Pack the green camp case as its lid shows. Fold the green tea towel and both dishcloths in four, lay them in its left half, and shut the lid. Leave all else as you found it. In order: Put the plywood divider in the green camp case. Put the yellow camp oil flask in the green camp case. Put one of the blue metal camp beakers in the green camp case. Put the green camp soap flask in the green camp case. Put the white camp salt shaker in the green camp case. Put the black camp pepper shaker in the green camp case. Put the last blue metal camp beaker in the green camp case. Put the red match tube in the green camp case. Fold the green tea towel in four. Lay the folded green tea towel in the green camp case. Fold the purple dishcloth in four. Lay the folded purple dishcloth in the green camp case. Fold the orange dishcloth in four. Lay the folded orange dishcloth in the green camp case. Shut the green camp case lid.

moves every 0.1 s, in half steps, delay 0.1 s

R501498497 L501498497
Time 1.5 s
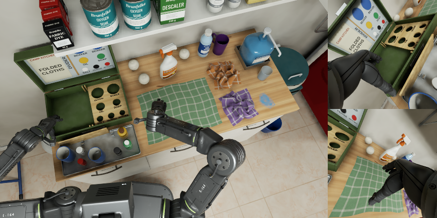C569 R493747341500600500510500600081t513490603i518589604m503590605r489590602l476588586e550674279 L379754323500600500490500400081t513510603i518411604m503410605r489410602l476412586e342705233

B499502506
B495506520
B490512538
B486517552
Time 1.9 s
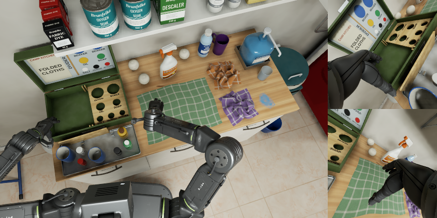C569 R488747342500600500506500600081t513490603i518589604m503590605r489590602l476588586e547674280 L375754319500600500494500400081t513510603i518411604m503410605r489410602l476412586e341705230

B484519561
R496498495 B484519562
B486517555
B489513541
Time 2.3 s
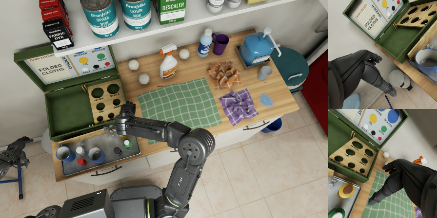C569 R457746337500600500488500599081t513490603i518589604m503590605r489590602l476588586e529674287 L349754295500600500512500401081t513510603i518411604m503410605r489410602l476412586e333705203

B494507524
hold
hold
hold
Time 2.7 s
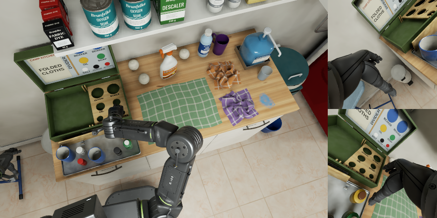C569 R448746334500600500482500598081t513490603i518589604m503590605r489590602l476588586e520674289 L343754286500600500518500402081t513510603i518411604m503410605r489410602l476412586e331706190

hold
hold
hold
hold
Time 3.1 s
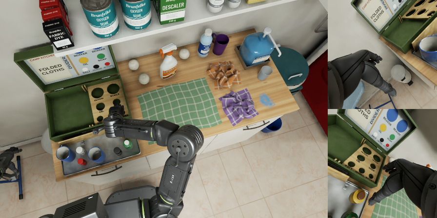C569 R448747334500600500482500598081t513490603i518589604m503590605r489590602l476588586e519674289 L343754286500600500518500402081t513510603i518411604m503410605r489410602l476412586e332705190

hold
R504498499
R501488497e498490501 L501488497e500490500
R501472497e498474501 L501472497e500474500
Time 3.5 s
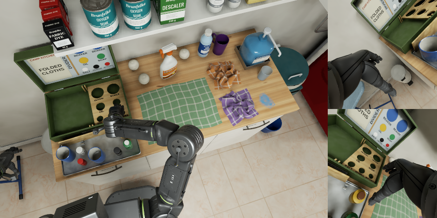C569 R448747335500600500482500598081t513490603i518589604m503590605r489590602l476588586e520674289 L343754287500600500517500402081t513510603i518411604m503410605r489410602l476412586e331705190

R501454497e500458500 L501452497e500458500
R504442499e502450499 L503440497e499452503
R504436499e502446499 L504436499e498450501
R504440499e500446500 L504440499e499448503
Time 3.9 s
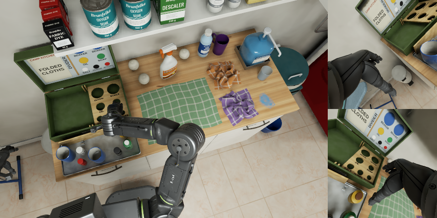C569 R448738335500600500482500598081t513490603i518589604m503590605r489590602l476588586e520668289 L343745286500600500518500402081t513510603i518411604m503410605r489410602l476412586e332700190

R503446497e498448501 L502446499e499448503
R501460497e497452503 L501458497e499448503
R501476497e496466506 Le499464503
L503490497
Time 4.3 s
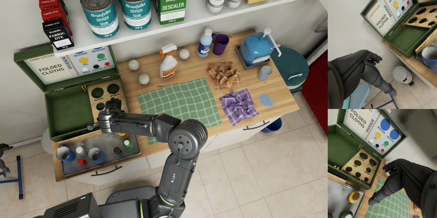C569 R448730334500600500483500598081t513490603i518589604m503590605r489590602l476588586e520659289 L343737286500600500518500402081t513510603i518411604m503410605r489410602l476412586e331690190

hold
R504498499
hold
hold
R505504496500492500500 L520504510500498500500t500498501i500502501m500502500r500502500l500501501
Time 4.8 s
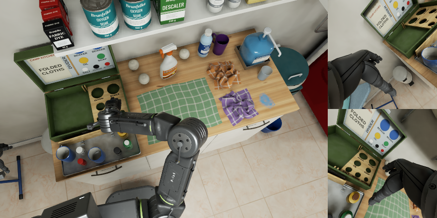C569 R448729335500600500482500598081t513490603i518589604m503590605r489590602l476588586e519656289 L343736286500600500518500402081t513510603i518411604m503410605r489410602l476412586e331688190

R509510495500486500500e525522511 L542514524500496500500t500493501i500507501m500508500r500508500l500505503
R515518495500476500500e542536518 L566524541500496500500t500489501i500512501m500512500r500512500l500509504
R518522496500472500500e547538516 L580530552500494500500t500488500i500512500m500512500r500512500l501509504
R517520494500474500500 L573526548t500488500i500511500m500512500r500512500l501508503
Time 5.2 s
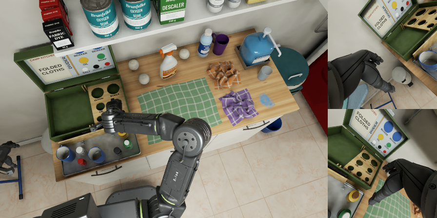C569 R449731334500600500473500596081t513490603i518589604m503590605r489590602l476588586e523659291 L350739291500600500519500402069t513502605i518421606m503420605r489420602l476419589e328692196

R513514494500480500500 L559520538502494499500t500488500i500511500m500512500r500512500l500509502
R510510492501484502500 L545516527t500486500i500512500m500512500r500512500l500513501
R510508492501484502500e523522507 L541514522502496499500t500488500i500512500m500512500r500512500l500513500e492576572
R511510494500484500500e525526511 L544514524t500491499i500504499m500502499r500505500l500506500e497546568
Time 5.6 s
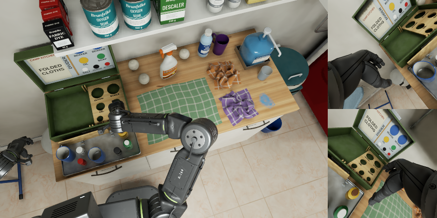C569 R451734333500600500461500592081t513490603i518589604m503590605r489590602l476588586e529663292 L360743298501600500522500403039t513486605i518435606m503435605r490435602l477433592e322709212

R510510497500484500500e525530513 L547514527501498502500t500501500i500502500m500501500l500501500e501512567
R511512496500484500500e524528509 L547514529501498502500t500498500i500502500m500503500r500502500l500502500e502490565
R511512496500484500500 L545516527501496502500t501488498i500508499m500505500e504480564
R513514494500482500500 L550518530500496500500t500498500i500502500m500502500
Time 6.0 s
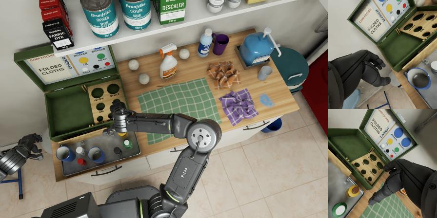C569 R453736333500600500452500588081t513490603i518589604m503590605r489590602l476588586e533668294 L368746304500600500524500403029t513482604i518440605m503439605r490439602l477438592e322714224

R515516493500476500500 L566524540500494500500m500501500e515478596
R516522492500470500500e518518496 L579532550500494500500e527458615
R519524494500468500500e539552504 L590534557501494502500e539448626
R519524494499466503500e544558507 L593538554501494502500e553452624
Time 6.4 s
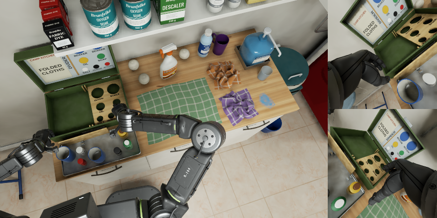C569 R455739332501600500439500579081t513490603i518589604m503590605r489590602l476588586e538671294 L379751311500600500527500404026t513480604i518442605m503441605r490441602l477439592e324710240

R521526493499466503500e542558505 L596542548500494500500e563460622
R520524491501466502500 L594544543e573458613
R518524490500466500500 L588548536502496499500e578460603
R516524491500468500500 L573550529e574468585
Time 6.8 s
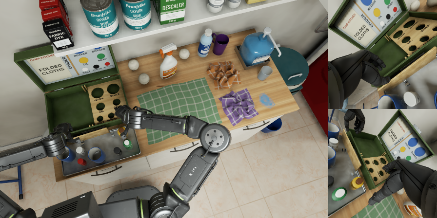C569 R458744331500600500424500565081t513490603i518589604m503590605r489590602l476588586e545680294 L396759320500600500530500405026t513480604i518441605m503441605r490441602l477439592e334702261

R515522493500470500500 L548550518e557478559
R513518494500474500500 L523546507e539486536
R509514495500480500500 L506536500e521494518
R504508494500486500500 L501524497500500500500e514494512
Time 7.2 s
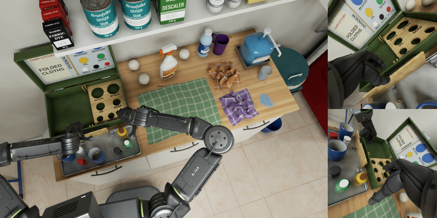C569 R461748331500600500414500551081t513490603i518589604m503590605r489590602l476588586e548684293 L404768324500600500532500405027t513480604i518441605m503441605r490441602l477439592e345697273

L499514496
hold
L499500498
hold
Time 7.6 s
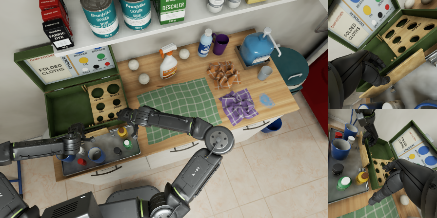C569 R461749330500600500412500547081t513490603i518589604m503590605r489590602l476588586e549686293 L404770324500600500532500405027t513480604i518441605m503441605r490441602l477439592e347696275

hold
hold
hold
R501498496 L499498496
R500498494
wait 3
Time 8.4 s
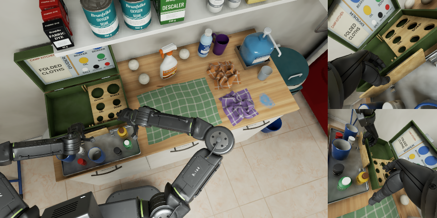C569 R461749330500600500412500547081t513490603i518589604m503590605r489590602l476588586e549686293 L404770324500600500532500405027t513480604i518441605m503441605r490441602l477439592e347696275

hold
L499502498
L499508498
L499512498
L499512498
L499512498
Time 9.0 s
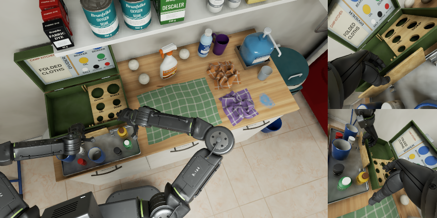C569 R461749330500600500412500547081t513490603i518589604m503590605r489590602l476588586e549686293 L404772324500600500532500405027t513480604i518441605m503441605r490441602l477439592e347697275

L499512498
L499514498
L499514498
L499514498
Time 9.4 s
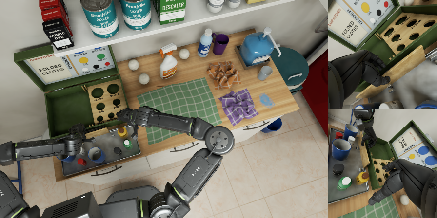C569 R461749330500600500412500547081t513490603i518589604m503590605r489590602l476588586e549686293 L404774324500600500532500405027t513480604i518441605m503441605r490441602l477439592e347698275

L501512497
L501512497499498498500
L499512498
L499512498
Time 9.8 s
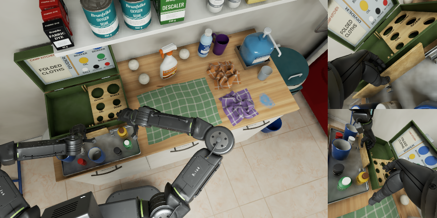C569 R461749330500600500412500547081t513490603i518589604m503590605r489590602l476588586e549686293 L404777324500600500532500405027t513480604i518441605m503441605r490441602l477439592e347700276

L499512498
L499510498
Lm500498501
L499498498
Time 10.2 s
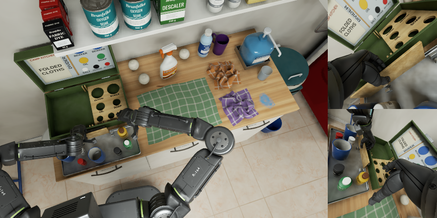C569 R461749330500600500412500547081t513490603i518589604m503590605r489590602l476588586e549686293 L404778324500600500532500405025t513480604i518441605m503444604r490441602l477439592e347701276

Lm500496502
hold
Lm500496501
Lm500495501
hold
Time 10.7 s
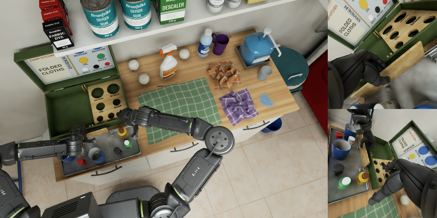C569 R461749330500600500412500547081t513490603i518589604m503590605r489590602l476588586e549686293 L404778324500600500532500405026t513480604i518441605m504443605r490441602l477439592e347701276

Lt500495500i500505500m500503501r500505500l500505500
Lm500504500
Li500505500m500505500r500505500l500505500
Lt500496500i500505500m500506500r500505500l500505500
Lt500496500i500505500m500505500r500505500l500505500
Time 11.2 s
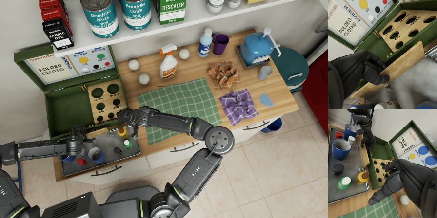C569 R461749330500600500412500547081t513490603i518589604m503590605r489590602l476588586e549686293 L404778324500600500532500405018t513476604i518446605m504446605r490446602l477444592e347701276

Lt500496500i500505500m500505500r500505500l500505500
Lt500496500i500506500m500506500r500505500l500505500
Lt500496500i500506500m500505500r500505500l500505500
Lt500496500i500506500m500506500r500506500l500505500
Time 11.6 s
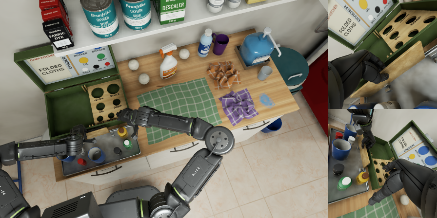C569 R461749330500600500412500547081t513490603i518589604m503590605r489590602l476588586e549686293 L404778324500600500532500405007t513472604i518452606m504453606r490452602l477450592e347701276

Lt500495499i500503499m500502499r500507500l500507500
Lt502482493i499509496m500504497
Lt504469484i499514492m500507495r501505498
Lt505466480i499516491m501508495r501507497l502502499
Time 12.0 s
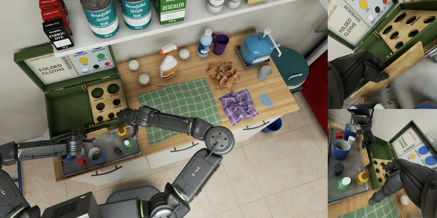C569 R461749330500600500412500547081t513490603i518589604m503590605r489590602l476588586e549686293 L404778324500600500532500405002t513471605i518456605m503456605r489457604l476457592e347701276

Lt505466481i500516492m501509496l502503499
Li501517492
Lr502508496
Li499516492m500508496l501503499
